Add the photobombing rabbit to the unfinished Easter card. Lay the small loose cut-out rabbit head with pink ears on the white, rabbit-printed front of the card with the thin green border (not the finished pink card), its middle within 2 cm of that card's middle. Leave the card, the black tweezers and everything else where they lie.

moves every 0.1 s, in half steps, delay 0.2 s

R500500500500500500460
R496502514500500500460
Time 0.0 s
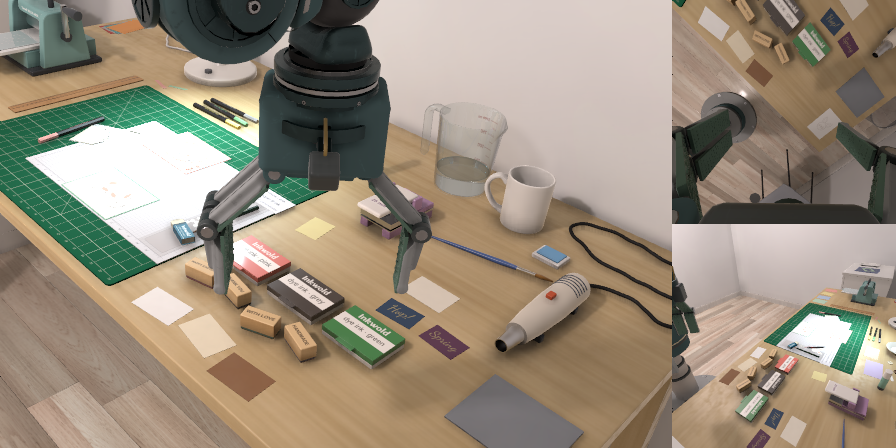C532 R501611396500600500600500500164e402431339

R490504535500502500460
R484508557
R480510574502502499500
R476512587503504498460
R474514596504504500460
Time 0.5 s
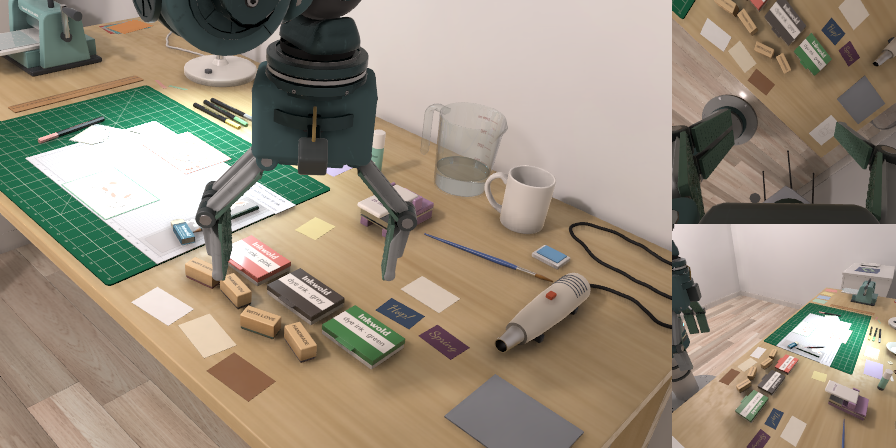C532 R498612405501600499600499499150e402432343

R473516601504504500460
R473516601504504500460
R473514601504504500460
R475516602504504500463
R473516601504504500500
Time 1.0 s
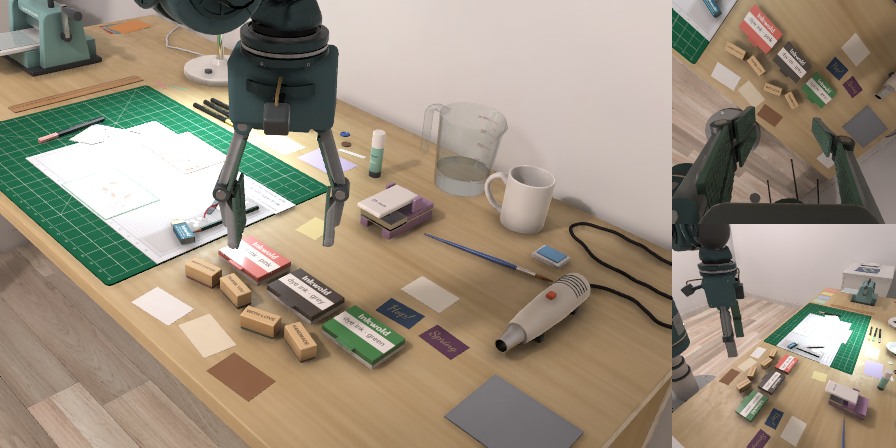C532 R491616432503600500600497494085e405435355

R474518603504504500500
R473518601507504500500
R473518601507504500500
R473518598504504500500
R473520601504504500500
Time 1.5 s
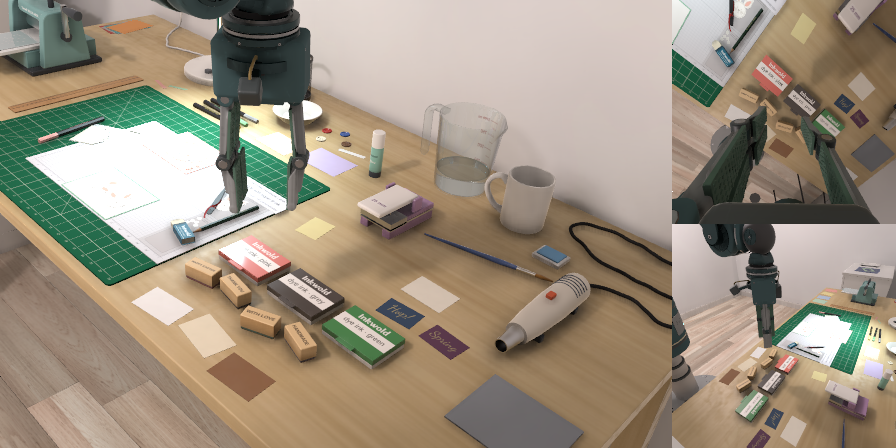C532 R483621460504600501599496490059e407441370

R473522601504506500500
R474522600504506500500
R474524600504504500500
R473524598504504500500
R473528598506504499500
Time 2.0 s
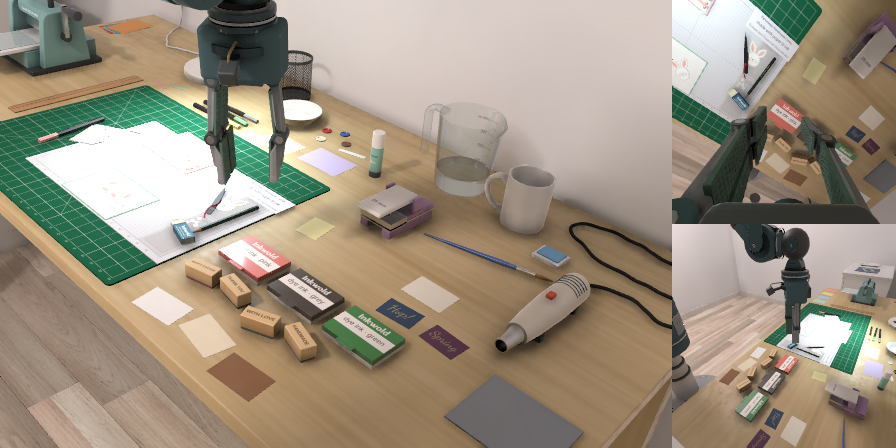C532 R476627488506600501599495485059e407450387

R475530597506504499500
R478532594503504498500
R480536585503504498500
R483538567
R488538544504502500500
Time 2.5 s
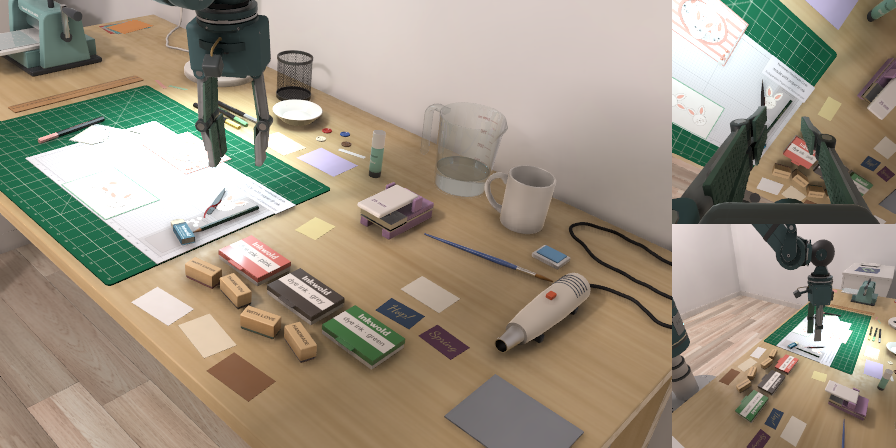C532 R468635515508600502598493481059e407461404

R495530524
R499516510
R500506504
hold
hold
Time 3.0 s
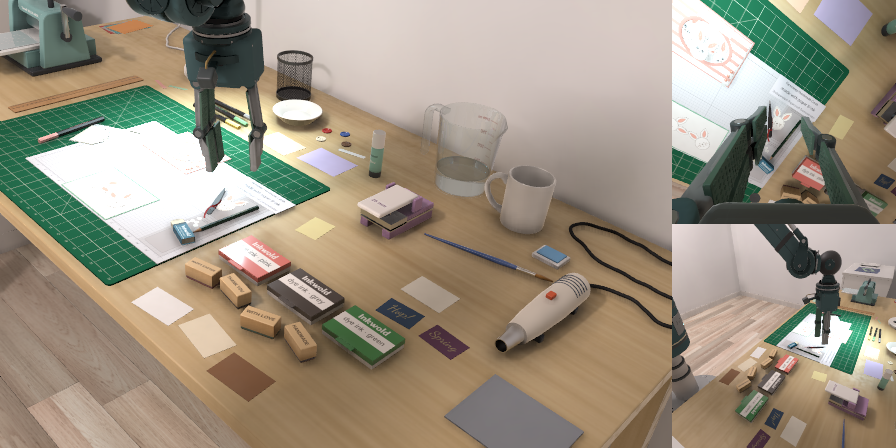C532 R466642524508600503598493479059e407469413

hold
R510512501
R520528502
R525540504
R525542504
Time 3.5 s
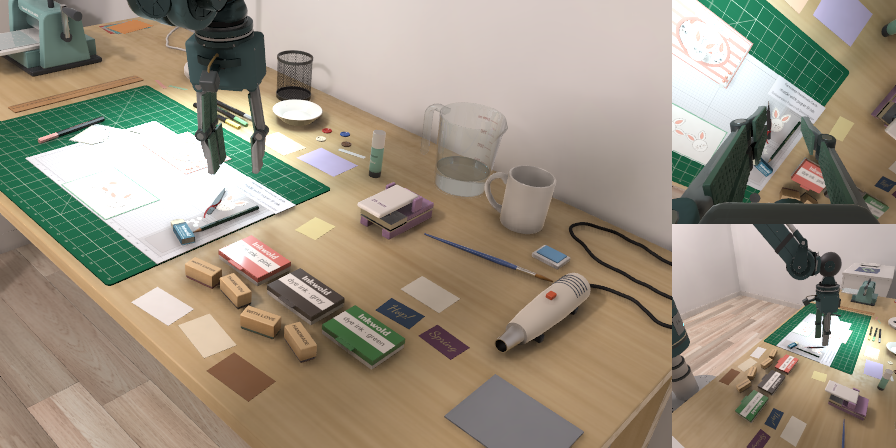C532 R468644524508600504598493479059e408470413

R521542504
R511538503
R503528501
R500518500
R500514500
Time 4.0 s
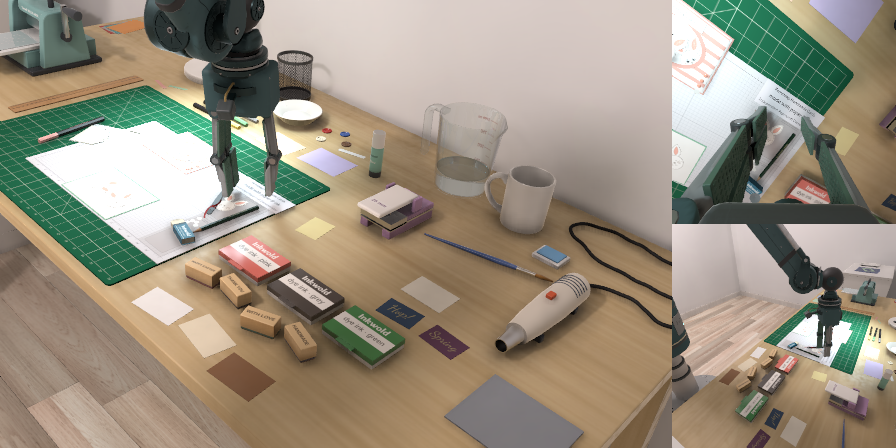C532 R473656525508600504598493479059e413478418

R500512500
hold
hold
R500504500
hold
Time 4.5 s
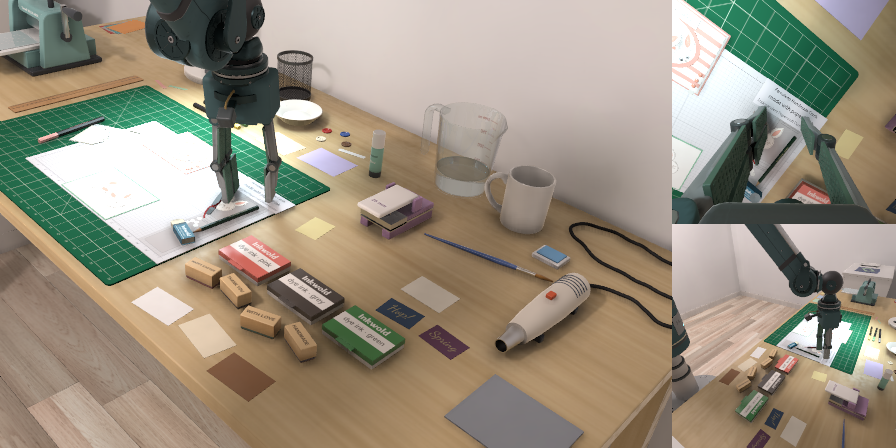C532 R473658525507600503598493479058e414480420

hold
R500500500
R498498501
R494498501
R492498502
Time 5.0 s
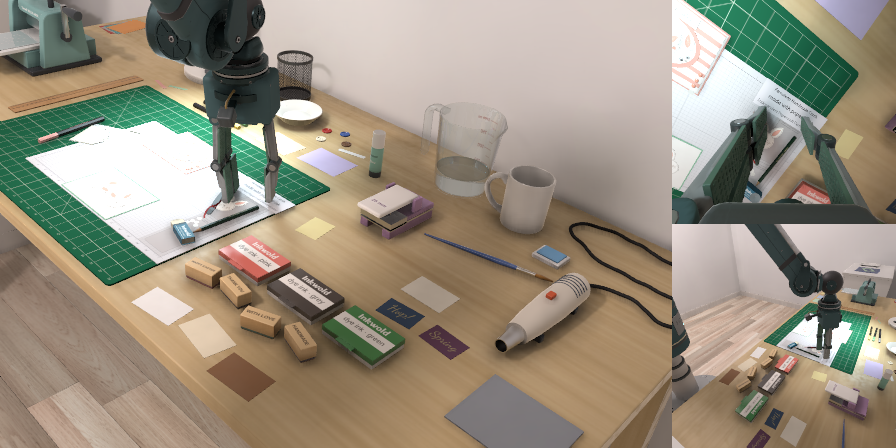C532 R473658525507600503598493479059e414480420

R492498502
R491500501
R489500501
R492500502
R496500500
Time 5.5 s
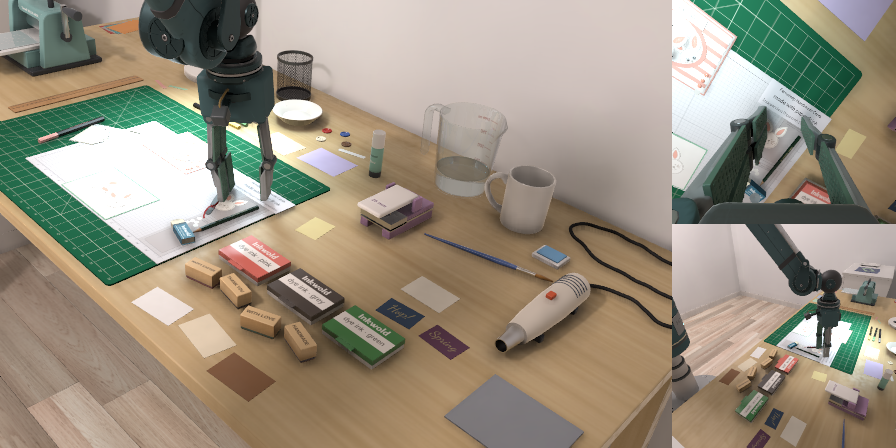C532 R470658525508600504598493479059e413479420

hold
R506500499
R512500498
R517500497
R515502498
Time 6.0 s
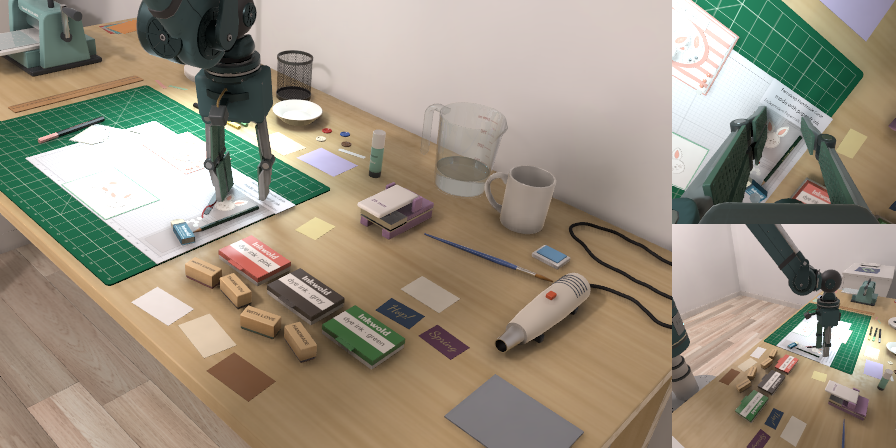C532 R470658525508600503598493479059e412479420

R511504499
R503504498
R503504498500498500500
R501504497500496500500
R500502493501490497500
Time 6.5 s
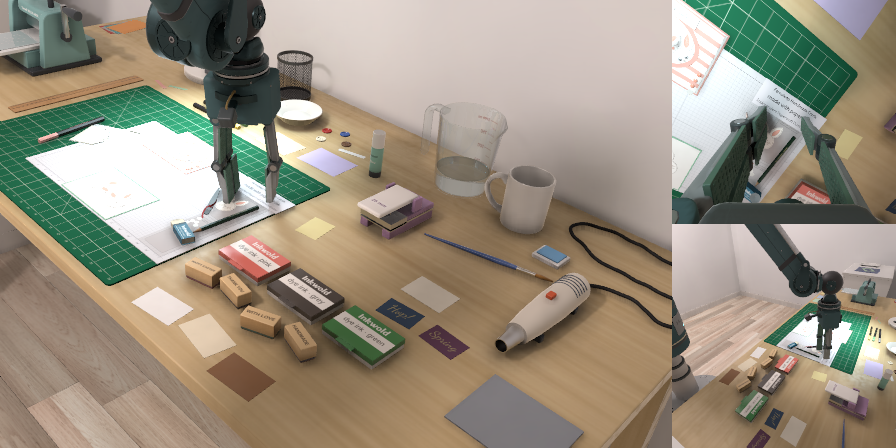C532 R473658525507600503598493479059e414480420

R499502489501486497500
R499504489500484500500
R499504489500484500500
R499502491499490498500
R500502496501494497500
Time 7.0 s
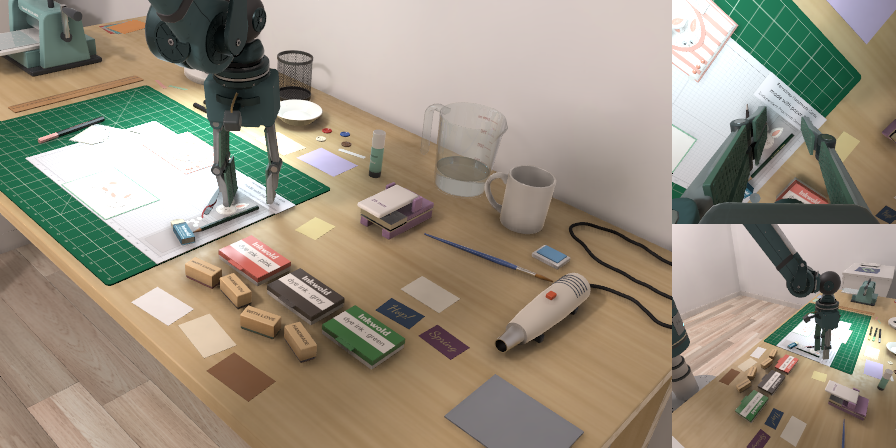C532 R473658523507600504599494490059e414479418

R502492499
R502484499500504500500
R496484498498524501500
R494492497498546501500
R492496493499562503500
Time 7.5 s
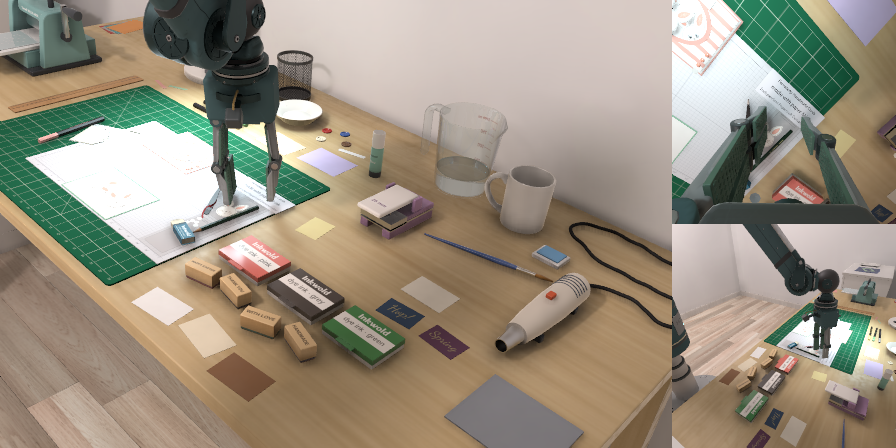C532 R473656522507600504599493490059e414477417

R489496493499574503500
R487494494499584503500
R486498492500588504500
R488500491500590504500
R486502492502590503500
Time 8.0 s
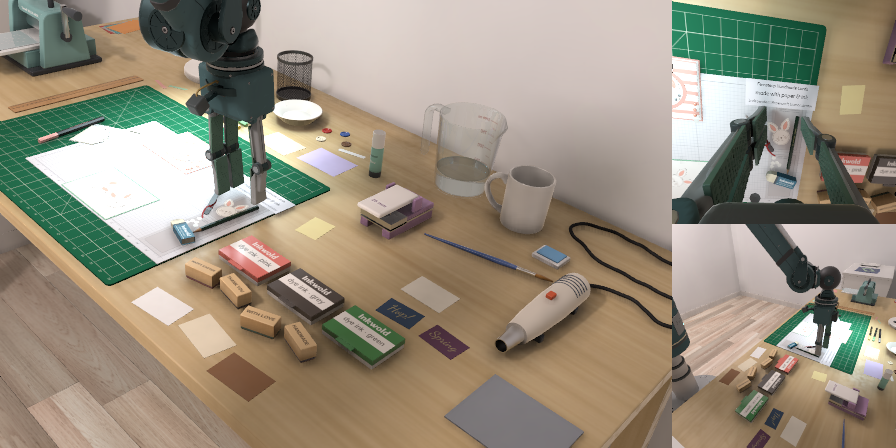C532 R470654520506600499571495429059e413477417

R486504492502590503500
R488504491502590503500
R490506494502584503500
R490506494504576502500
R493506495504560502500
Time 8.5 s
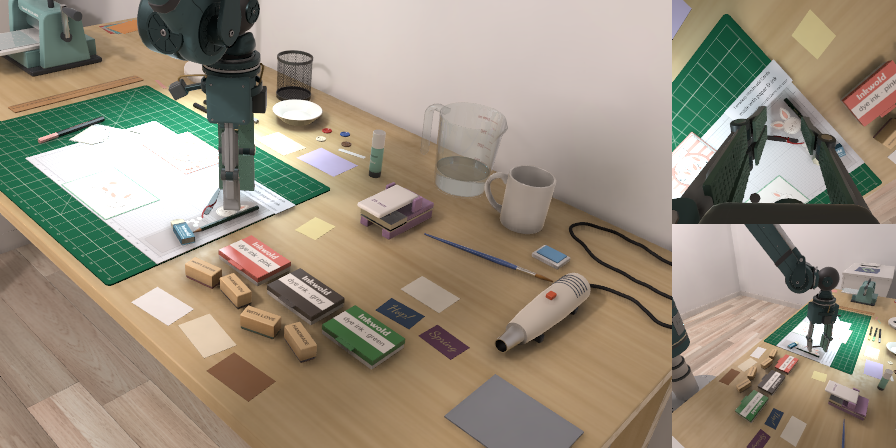C532 R466655518502600498491498400058e412476417

R495504496501542502500
R497504499500524500500
R498502501500510500500
R500500500500504500500
hold
